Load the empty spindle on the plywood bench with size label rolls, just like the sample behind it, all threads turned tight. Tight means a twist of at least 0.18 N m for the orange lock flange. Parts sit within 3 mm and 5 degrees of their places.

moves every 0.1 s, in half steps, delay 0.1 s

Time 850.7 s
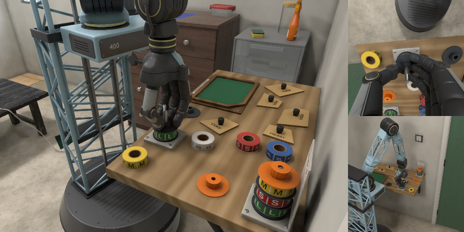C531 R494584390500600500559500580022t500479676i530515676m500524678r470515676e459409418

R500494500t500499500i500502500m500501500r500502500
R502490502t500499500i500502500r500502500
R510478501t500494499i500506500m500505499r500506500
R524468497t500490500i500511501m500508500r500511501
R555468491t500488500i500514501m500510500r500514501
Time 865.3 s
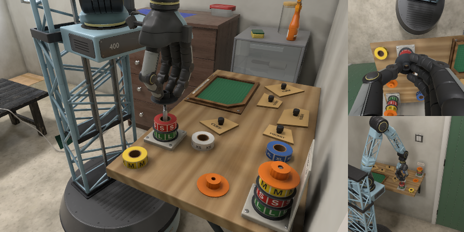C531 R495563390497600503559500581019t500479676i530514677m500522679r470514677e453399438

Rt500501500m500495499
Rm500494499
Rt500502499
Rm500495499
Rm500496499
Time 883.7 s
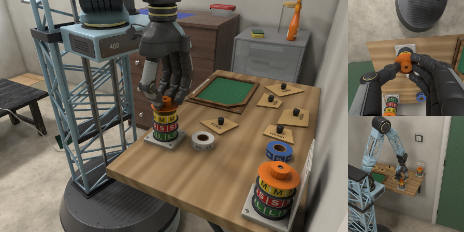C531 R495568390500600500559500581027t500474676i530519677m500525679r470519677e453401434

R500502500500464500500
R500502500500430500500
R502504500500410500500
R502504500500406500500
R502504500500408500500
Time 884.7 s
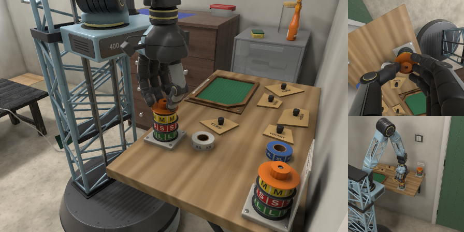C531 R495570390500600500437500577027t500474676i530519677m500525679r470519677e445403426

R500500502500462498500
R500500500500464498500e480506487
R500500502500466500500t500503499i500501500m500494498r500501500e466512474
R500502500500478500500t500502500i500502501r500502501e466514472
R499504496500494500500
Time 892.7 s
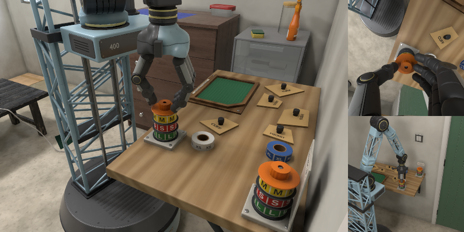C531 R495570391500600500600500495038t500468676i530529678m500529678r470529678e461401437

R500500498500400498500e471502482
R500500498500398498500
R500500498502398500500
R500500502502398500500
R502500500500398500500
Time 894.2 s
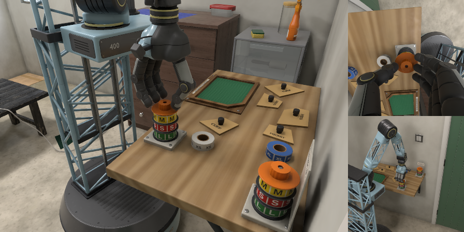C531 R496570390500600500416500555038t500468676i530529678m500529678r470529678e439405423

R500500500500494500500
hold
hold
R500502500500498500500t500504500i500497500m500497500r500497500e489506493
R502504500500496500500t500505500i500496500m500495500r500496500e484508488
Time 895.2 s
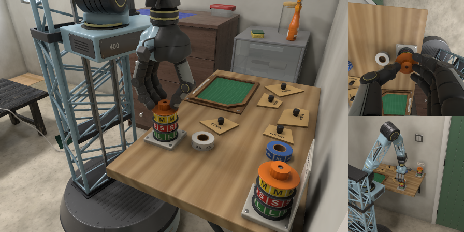C531 R496570390500600500411500547029t500475676i530523678m500527678r470523678e435407418

R500502500500532500500t500506497i500499499m500494498r500499499
R500500500500562500500t500509497i500498499m500492498r500498499
R500500500500592500500t500507498i500498500m500493499r500498500
R498500500498606500500t500507498
R498500500498608500500
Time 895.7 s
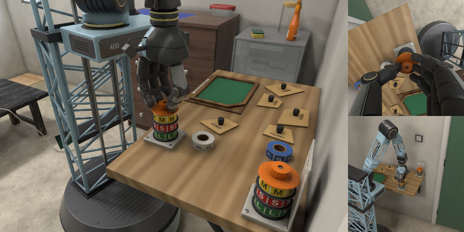C531 R496571390500600500447500585026t500477675i530521677m500526678r470521677e439406421

R498500502500608500500t500509497i500498500m500491498r500498500
R498500502500606500500
R498500502500604502500m500492498
R499500504500604502500t500508497
R499500504500604502500m500493498
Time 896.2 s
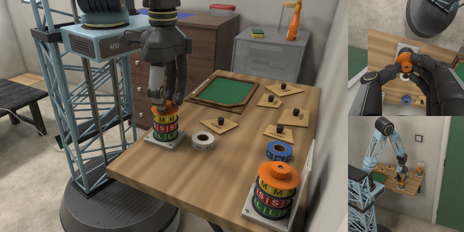C531 R495571390500600500539500592026t500476675i530519677m500525678r470519677e449403428

R499500504500604502500t500508498r500501500
R499500504498604502500i500501500
R499500504498604500500t500508498
R501500506500602500500t500507498
R501502506500600500500
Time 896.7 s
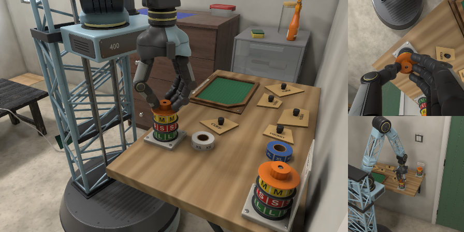C531 R495571390500600500597500523026t500476676i530520677m500525678r470520677e456401433

R501502504500600502500m500494499
R503500506500600502500
R503500504500600502500
R503500504500598500500t500506498
R503500504500598500500
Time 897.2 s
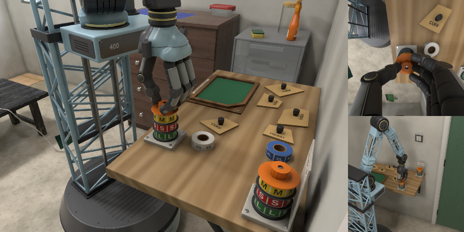C531 R495571391500600500578500437026t500476676i530520677m500526678r470520677e462401437

R503502504500598500500
R504502503500600502500m500493498
R504500501500600502500
R504500501500598502500
R504500501500598500500
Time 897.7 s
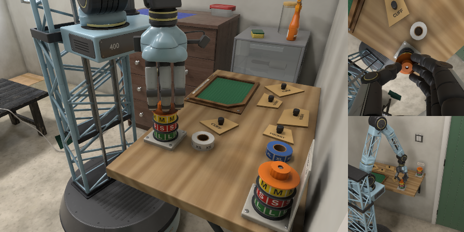C531 R495571391500600500491500400026t500477675i530520677m500526679r470520677e469401441

R504500501500600500500
R502500500500600502500
R502502500500602502500
R502502500498604502500t500504499m500491498
R502500500498604500500
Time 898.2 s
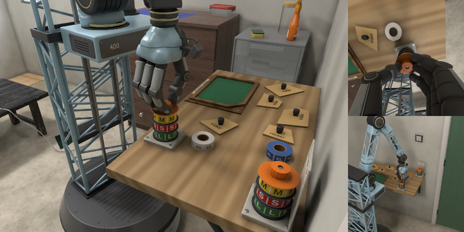C531 R496571391500600500421500439026t500478675i530520677m500527679r470520677e474401444

R502500500500604500500
R500500500500604500500m500492498
R500500500500604502500
R500500500500604502500m500493498
R500502500500604500500t500503499m500492498
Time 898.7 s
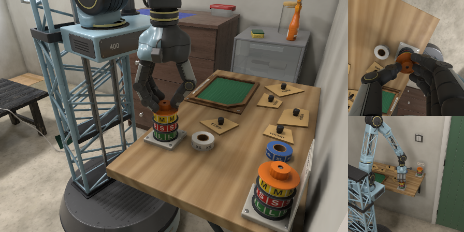C531 R496571390500600500404500528026t500477676i530520677m500527679r470520677e482403448

R500500500500606500500
R500500502500604500500e533508518
R500502502500586502500
R500500502500564502500
R502500502500534500500
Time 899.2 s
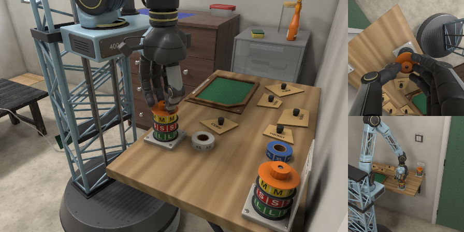C531 R495571390500600500459500591026t500476676i530520677m500526679r470520677e490405452

R502500502500512500500
hold
hold
Rm500495498
R500498502t500501500m500498500
R500496502t500499500m500501500
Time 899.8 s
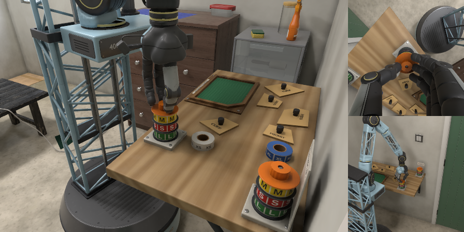C531 R495571390500600500469500595026t500476676i530520677m500526679r470520677e492405454

R500494502500494500500i500501500r500501500
R500496502500476500500t500499500i500502500m500501500r500502500
R500498502500454500500t500499500m500501500
R500500500500426500500t500497500i500504500m500503500r500504500
R500500500500404500500t500493500i500506501m500505500r500506501
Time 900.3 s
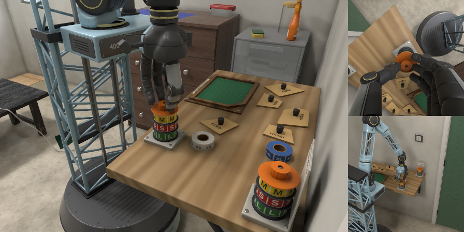C531 R495570390500600500454500589029t500475676i530521677m500527679r470522677e490404454

R500500500502396500500i500506501m500503500r500506501
R500500500502396500500t500496500i500505501r500505501
R500500500500398498500m500499499
R498500502500398498500
R498500502500398500500i500501500
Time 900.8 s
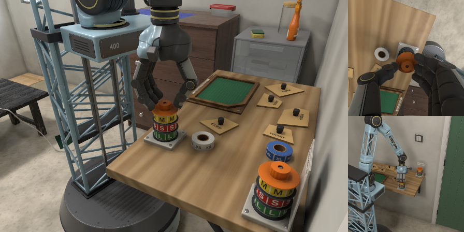C531 R496570390500600500402500519039t500468676i530528678m500530679r470528678e481402449

R500500500500398500500r500501500
R500500500502398500500
R498500502502398500500
R498500500502398498500
R500500502500400498500
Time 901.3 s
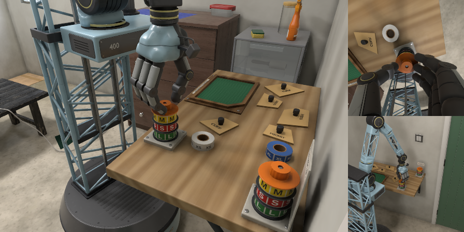C531 R495570391500600500426500433038t500468676i530529678m500529678r470529678e475401445

R498500500500400500500
R498500500500402500500
R500500500502402500500
R498500500502402500500
R500500500502402500500
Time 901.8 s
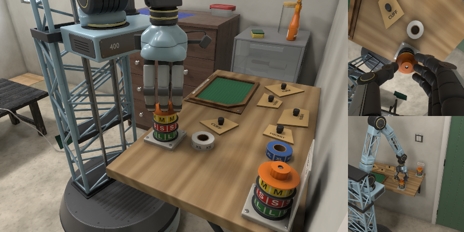C531 R495570391500600500507500400038t500468676i530529678m500529678r470530678e469401441

R500498500502402498500
R498498498502402498500
R498500498500404500500
R500502500500404500500
R500500500500402500500
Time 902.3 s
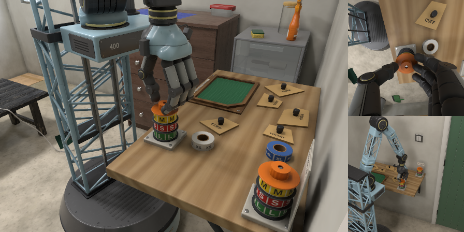C531 R495570391500600500581500442038t500468676i530529678m500529678r470530678e463401438

R498500498502400498500
R500500498502400498500
R500500498500398500500
R500500500500398500500e471502482
R500500500500398500500
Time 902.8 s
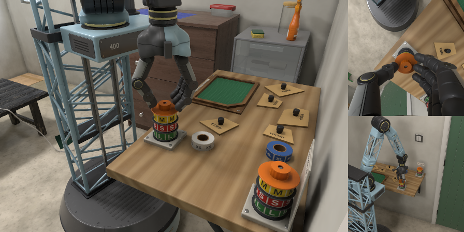C531 R495570390500600500596500528038t500468676i530529678m500529678r470530678e457401434

R500500498502398498500
R502500500502398498500
R502500500500398500500
R500500500500398500500
R500500500500396500500
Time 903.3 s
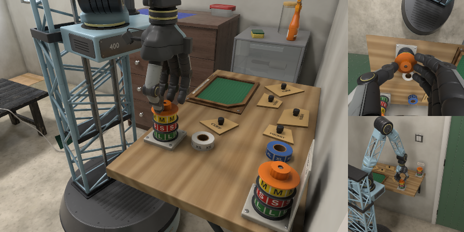C531 R495570390500600500535500594038t500468676i530529678m500529678r470530678e450402429

R500500500502394498500
R500500500502394498500
R502500500500394500500
R500500500500400500500
R502500500500412500500
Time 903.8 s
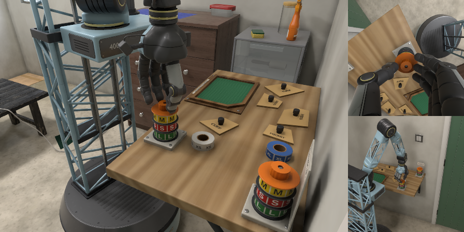C531 R495570390500600500444500583038t500468676i530529678m500529678r470530678e441404424

R500500500500440498500
R500500502500472498500
R500500502500494500500
R500500500
Rt500501499
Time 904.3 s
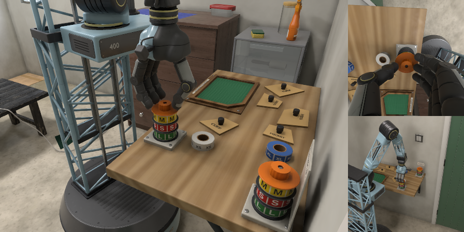C531 R495570391500600500413500549038t500468676i530529678m500529678r470530678e436406420

R500500500500498500500t500505499i500496500m500496500r500496500
R500502500500496500500t500506500i500495500m500495500r500495500e488506489
R500504500500494500500r500495500
R500504498t500504500i500495500m500499500r500495500
R502502500t500501500i500499500r500499500
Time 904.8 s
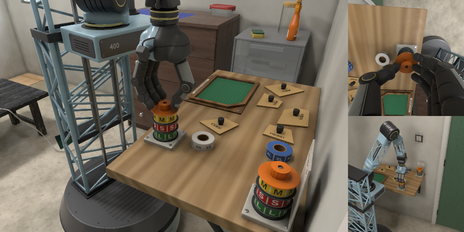C531 R495570390500600500412500547030t500473676i530525678m500526678r470525678e435407419

R502502500t500504498i500499499m500498499r500499499
R500502500500510500500t500507497i500498499m500495499r500498499
R500502500500522500500t500506498m500496499
R500500500500550500500i500498500m500495500
R500500500500582500500t500505499m500495499
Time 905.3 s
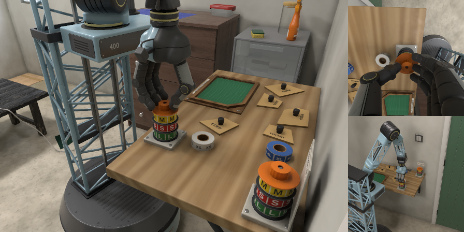C531 R496571390500600500415500553027t500476675i530522677m500526678r470522677e436407419

R498500500500602500500t500506499i500498500m500494499r500498500
R498500500500608500500t500507498
R498500500500608500500t500508497i500498499m500493498r500498499
R498502500498606502500
R498502502498606502500t500509497i500498499m500492498r500498499
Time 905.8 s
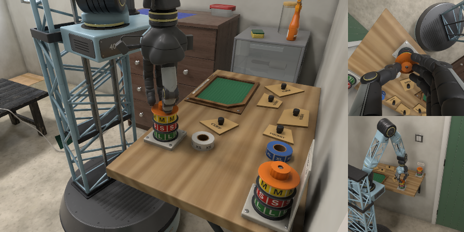C531 R495571390500600500485500599026t500476675i530520677m500526678r470520677e445404425

R498500502500604502500i500499500
R498500502500604500500i500499500r500499500
R499500504500604500500
R499500504500604502500
R501502504500604502500
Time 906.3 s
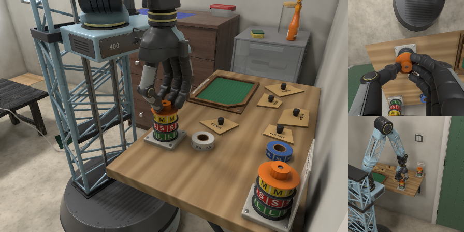C531 R495571390500600500571500570026t500477675i530518676m500525678r470518676e453402430

R501502504500604502500
R501500506498602502500
R501500506498600502500t500508498
R501502506500598500500
R503502504500598500500
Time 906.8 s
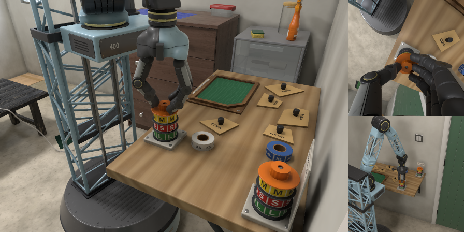C531 R495571390500600500599500485026t500477675i530518676m500525678r470518676e460401435

R503500504500598502500m500493499
R504500503500600502500t500506498i500501501r500501501
R504502503500600500500
R504502503500598500500
R504502501500598502500t500505498m500493498
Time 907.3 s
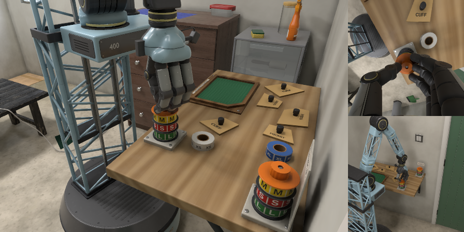C531 R495571391500600500549500413026t500477675i530519677m500526678r470519677e466401438

R504502501500598502500t500504499i500501500m500494498r500501500
R504502501498600500500t500503499
R504500501498602500500
R504500501500602502500
R504502499500604502500t500504499m500492498
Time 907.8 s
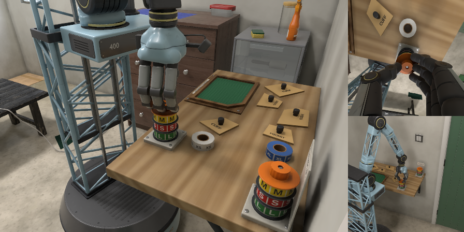C531 R495571391500600500462500407026t500477675i530520677m500527678r470520677e472401442

R502502500500604500500i500499500r500499500
R502500500500604500500t500505499m500491498
R502502500500604500500
R502502500500604502500
R500500500500604502500t500503499m500492498
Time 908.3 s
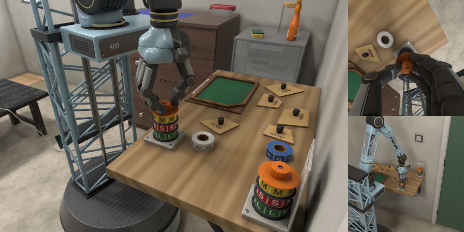C531 R496571391500600500403500476026t500478675i530519677m500527678r470520677e479402446

R500502500500604500500t500502499
R500502500498604500500i500501500m500493498r500501500e528508516
R500500500500604502500t500502499
R500500500500606502500m500492498
R500502500500594500500t500504499
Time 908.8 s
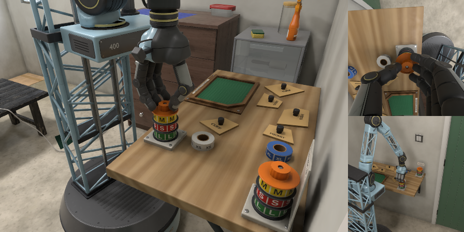C531 R495571390500600500423500564027t500477676i530520677m500526678r470520677e487404450

R500500502500572500500i500499500r500499500
R500500502500542500500t500505499m500492498
R502500502500518502500
hold
Rt500504498m500493498
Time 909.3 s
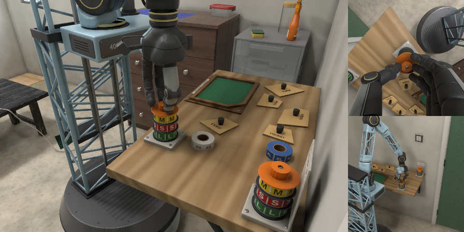C531 R495571390500600500469500595026t500477676i530519677m500526678r470519677e493406454

Rt500503499i500501500m500494499
Rt500501499i500501500m500497499
R502498502t500500501i500501500m500501500
Rt500499500r500501500
R500496502i500501500m500501500
R500496502500482500500t500499500m500501500r500502500
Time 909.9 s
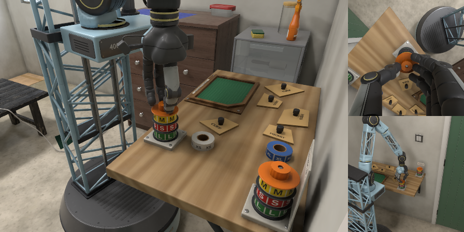C531 R495571390500600500469500595029t500475676i530520677m500527679r470519677e494406455

R498498502500460500500t500498500i500503500m500502500r500503500
R498500500500432500500t500494500i500507500m500505500r500507500
R500502500502410500500t500493500i500508501r500507501
R500500500502396500500m500502500r500506501
R500500500502394498500t500497500m500499500r500504501
